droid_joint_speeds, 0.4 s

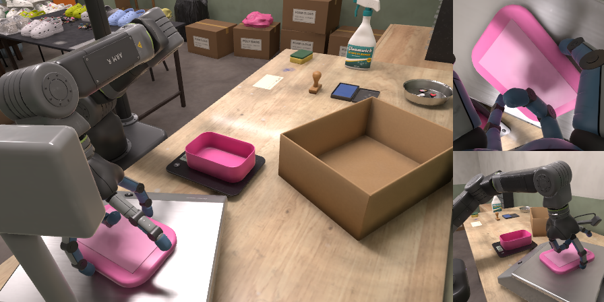R joints -18 53 -94 91 -112 -89 -77, 461 -300 1006, 26 0 -97, -97 -1 -26, 78, tips 0 -114 128, 64 0 148, 0 -20 94, -65 0 148. Camera 820 -499 1424, -46 67 -58, 85 53 -5

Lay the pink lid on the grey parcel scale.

[0.01, 0.00, 0.01, -0.01, 0.00, -0.01, 0.00, 0.48, 0.000, 0.000, 0.000, 0.050, 0.000, -0.004, 0.000, 0.000, 0.000, -0.051, 0.000, -0.002]
